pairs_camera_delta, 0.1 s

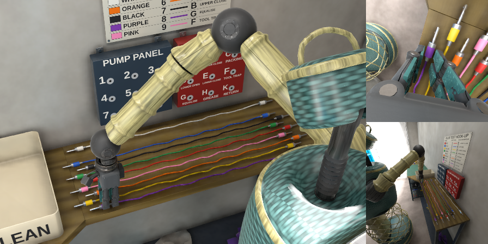R -233 243 1533, -5 78 63, -39 -59 70, 22. Base. Camera 2007, 1 -77 -64

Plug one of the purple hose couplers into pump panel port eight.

position x=-1 y=+10 z=+9 rotation rx=+0.0 ry=-0.1 rz=+0.0 grip=-5 | base forward=+0 left=+0 turn_left=+0.0
